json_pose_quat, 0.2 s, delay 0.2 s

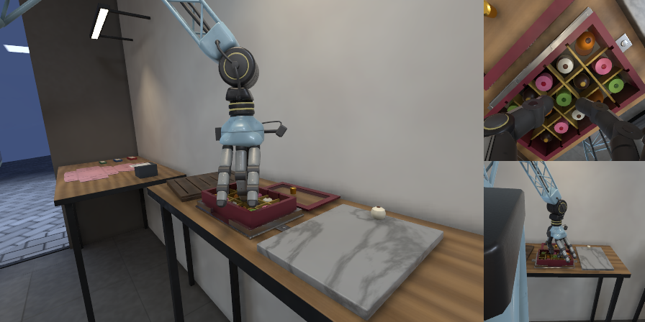R 601 -279 59, -3 -1 -100, -78 -62 3, 31, tips 0 -28 176, 30 122 159, 0 26 179, -30 122 159. Camera 221 -690 232, 66 73 -18, 73 -68 -6
{"arm": {"position": [0.601, -0.279, 0.059], "rotation": [0.011, 0.901, -0.433, -0.009], "gripper": 0.031, "thumb": [0.000, -0.028, 0.176], "index": [0.030, 0.122, 0.159], "middle": [0.000, 0.026, 0.179], "ring": [-0.030, 0.122, 0.159]}}

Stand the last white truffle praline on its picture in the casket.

{"arm": {"position": [0.601, -0.280, 0.067], "gripper": 0.033, "thumb": [0.000, -0.030, 0.175], "index": [0.030, 0.124, 0.157], "middle": [0.000, 0.027, 0.178], "ring": [-0.030, 0.124, 0.157]}}
